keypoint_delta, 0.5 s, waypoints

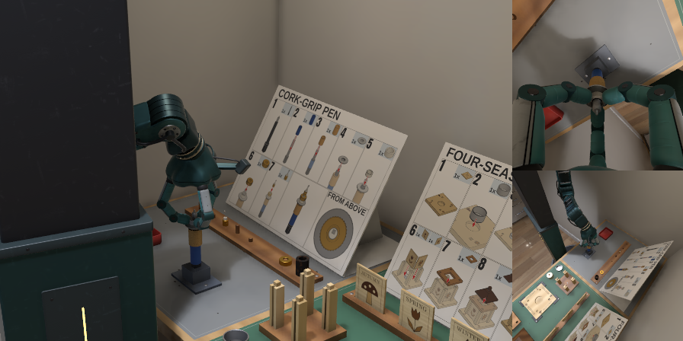R -114 664 1351, 0 100 0, -53 0 -85, 16, tips 0 -17 135, 14 8 135, -14 8 135. Base. Camera 1584, 0 38 93, 100 0 0

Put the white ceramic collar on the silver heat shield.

R500500500503500505497500495t500497500i503501500m497501500 B500500500
